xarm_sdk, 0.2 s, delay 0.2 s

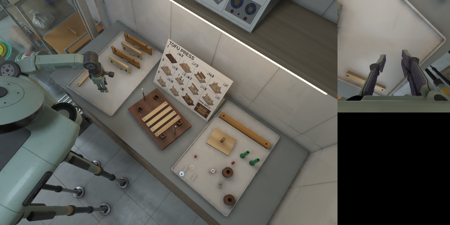R 520 60 79, 0 -1 -100, -87 -49 0, 40. Base. Camera 138 -581 1212, 34 19 -92, 49 -87 1
arm.set_servo_cartesian([520.3, 59.6, 78.7, 179.7, -0.4, -60.7])
arm.set_gripper_position(285)
base.move(0.0, 0.0, 0.0)

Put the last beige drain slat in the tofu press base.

arm.set_servo_cartesian([533.3, 141.2, 74.1, 180.2, 0.1, -34.1])
